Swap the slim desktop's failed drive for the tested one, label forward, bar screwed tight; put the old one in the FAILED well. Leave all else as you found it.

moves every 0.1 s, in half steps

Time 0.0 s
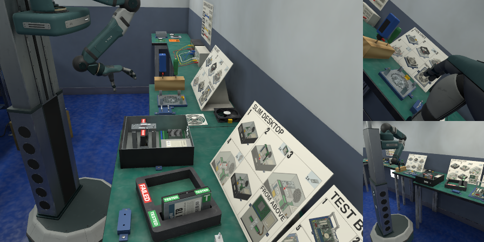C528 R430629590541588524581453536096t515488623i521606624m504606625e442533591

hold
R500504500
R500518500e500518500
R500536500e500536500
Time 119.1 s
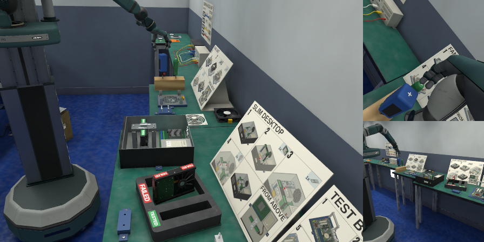C528 R473602670505600502589495545057t515511624i521583626m504583626e379507618

hold
R506516508500500500500
R512538516
R512566516
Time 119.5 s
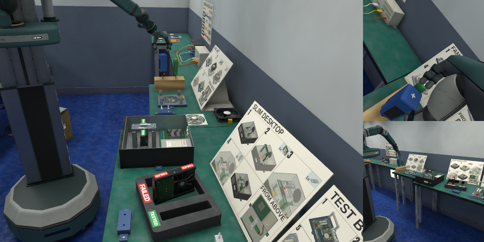C528 R474606672505600502589495546057t515511624i521583626m504583626e380511619

R510582511500500500500
R504586504
R504578503
R503560501
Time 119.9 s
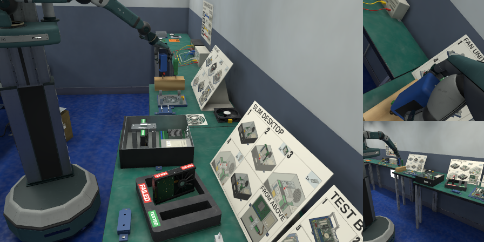C528 R476624673504600502589495546057t515511624i521583626m504583626e382526620

R501544502
R500528500
R500518500
R502508499
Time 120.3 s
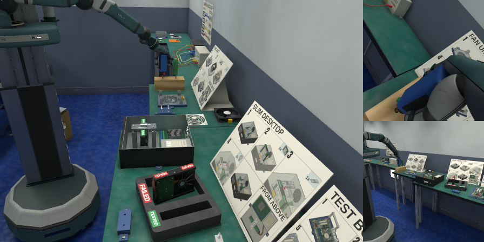C528 R476629673504600503589495546057t515511624i521583626m504583626e382533620

hold
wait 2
Ri500495500m500495500
hold
Ri500495500m500495500
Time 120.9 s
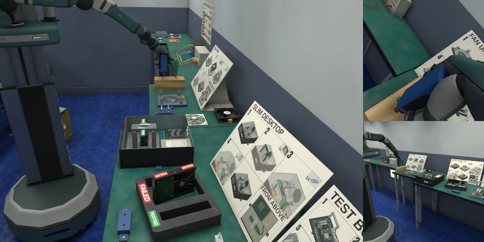C528 R476629673504600503589495546054t515511624i521579626m504580626e382534620

Ri500495500m500495500
Ri500494500m500494500
Ri500494500m500495500
Ri500494500m500494500
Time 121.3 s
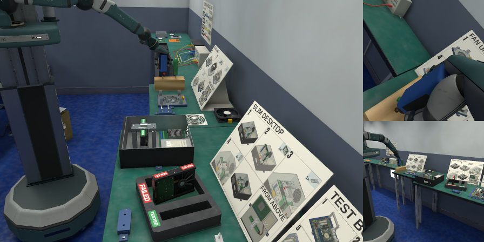C528 R476629673504600503589495546047t515511624i521573626m504574626e382534620

Ri500494500m500494500
Ri500494500m500494500
Rt500502500i500498499m500499499
Rt501518498i500489497m500495498
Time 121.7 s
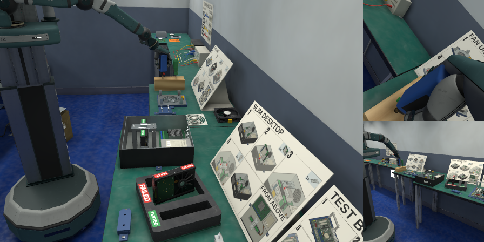C528 R476629673505600503589495546043t515511624i521569626m504569626e382534620

Rt502534493i499480493m500491496
Rt503542487i499472489m501485494
Rt503538488i499472489
R498490501t504540487i499469488m501482494
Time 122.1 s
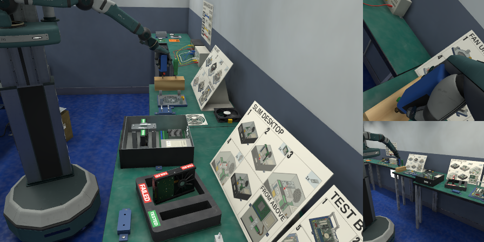C528 R476630673505600503589495546036t515518624i522568625m505569625e382534620

R498474501t504540486
R498444501
R498412501
R494390492
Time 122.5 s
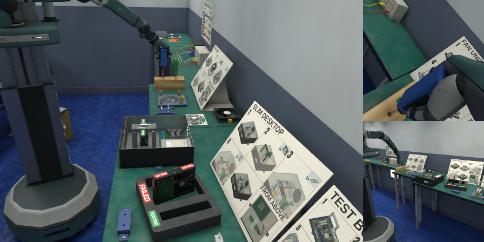C528 R476617673505600503589494546035t515517624i520567626m505568626e382525620

R489384478
R479402452498504501500
R466430426499508503500
R460456401499512503500
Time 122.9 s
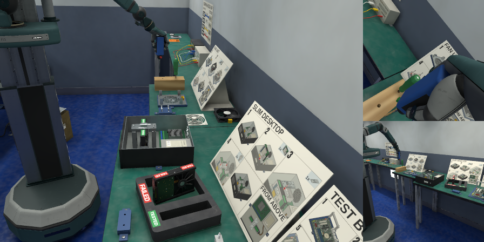C528 R471600662505600502590495542035t516517624i520567626m505567626e378502616

R463466389500514500500
R474474384500516500500
R486480382499518503500
R501488379499518503500
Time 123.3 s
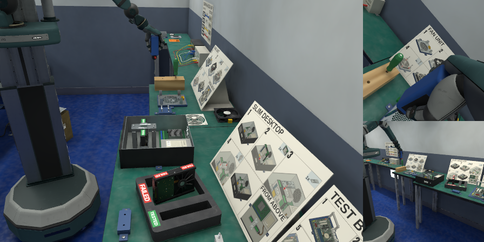C528 R466596640505600502595494532035t516517624i520567626m505567626e374488605

R511492377498520501500
R515494377498520501500
R517496376498520501500
R518496378500520500500
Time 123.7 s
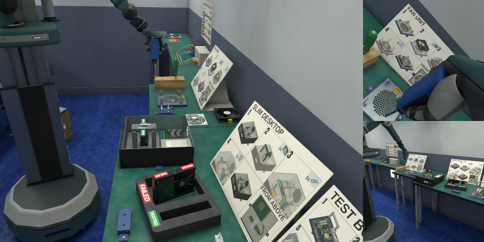C528 R469595615505600501598495518035t516517624i520567626m505567626e375484595

R515496377500522500500
R514496375500522500500
R512496376500520500500
R511496377500520500500
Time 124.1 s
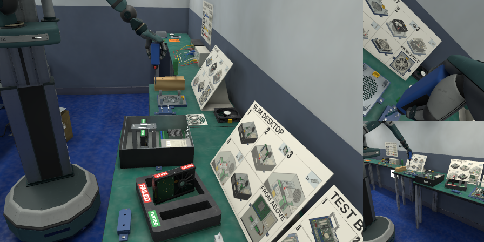C528 R472595591505600500600495503035t516517624i520567626m505567626e376484585

R511496377499520498500t502541485m500484493
R509496378499520498500
R506494377498520501500
R504494377498520501500
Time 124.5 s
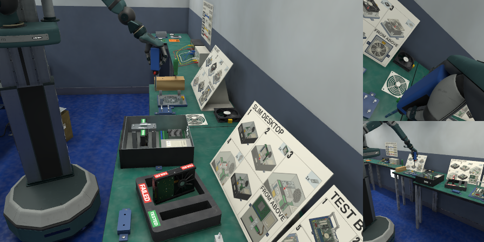C528 R474594567505600499599495489035t515517624i520567626m504567626e376485575

R504494377500520500500
R503496376499520498500
R502498377499520498500
R500500377500520500500
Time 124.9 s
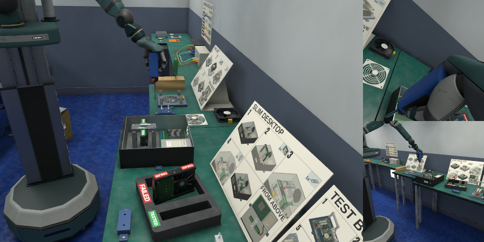C528 R475594542506600499597494475035t515517624i520567626m504567626e376487565

R500498377500518500500
R500502377498518501500
R500506377497518499500
R499512380499518498500
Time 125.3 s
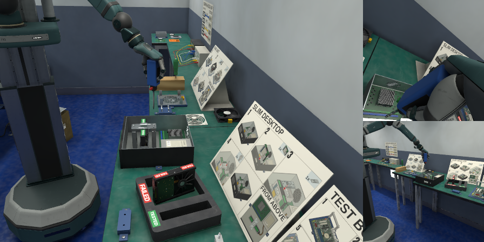C528 R475595518505600498593494463035t515517624i520567626m504567626e377493554

R500512386499516498500
R499512407500512500500
R498508432500508500500
R498502461499506498500
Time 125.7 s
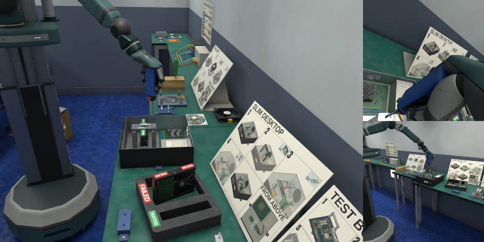C528 R475598501505600498589495455035t515517624i520567626m504567626e377501546

R497498481
hold
hold
hold
R503500501
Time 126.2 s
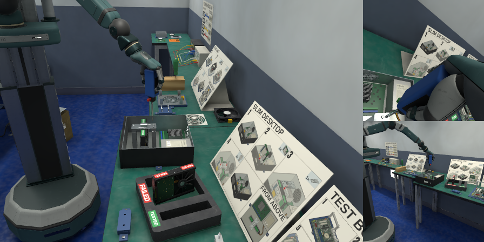C528 R475598500506600497589494455035t515517624i520567626m504567626e377502545

R504500500499498498500
R503500501
hold
hold
